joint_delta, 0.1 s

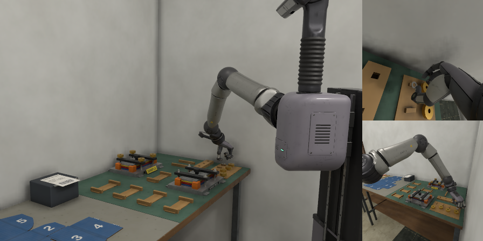R joints 135 50 -51 85 138 39 -57, 148 -627 879, 1 0 -100, -90 -44 -1, 13, tips 14 21 91, 14 58 91, 6 36 62, -8 34 55. Torso joints 809. Base. Camera 487 902 1307, -8 -99 -15, -100 8 2

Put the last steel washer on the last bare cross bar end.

R491472479556430395479501t500500500m500500500r500500500 B500500500
